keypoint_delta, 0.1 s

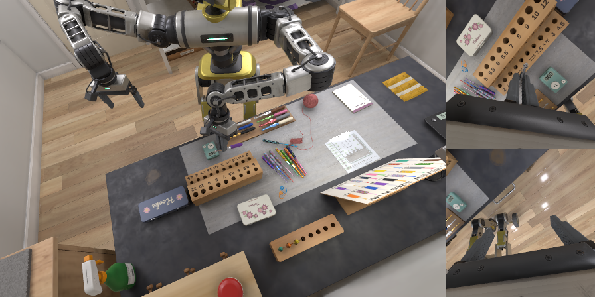R -419 581 525, 0 100 0, -100 0 6, 110. L -70 683 381, -1 94 -33, -75 21 63, 7. Base. Camera 835, -9 87 48, 99 10 0

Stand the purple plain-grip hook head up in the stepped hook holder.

R500500500 L503482497485477447478480461 B500500500
